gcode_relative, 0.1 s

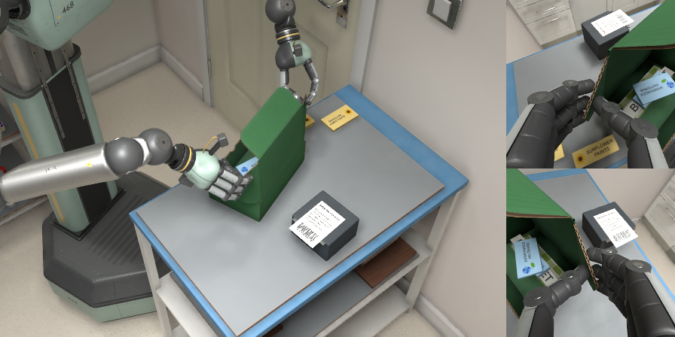R 589 -78 978, 57 49 -66, 74 -65 15, 0, tips 0 -10 144, 23 4 146, 0 7 146, -23 11 147. L 585 227 979, 60 -46 -66, -71 -68 -17, 0, tips 0 10 144, 23 -4 145, 0 -6 147, -23 -10 146. Base. Camera 1091 -815 2137, -33 53 -78, 85 53 0

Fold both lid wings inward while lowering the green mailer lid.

T1 G91 G1 X-6.4 Y3.2 Z-0.8 A0.8 B0.2 C-3.2 S0.0
T2 G91 G1 X-5.8 Y-3.9 Z-1.7 A-0.9 B0.0 C3.8 S0.0
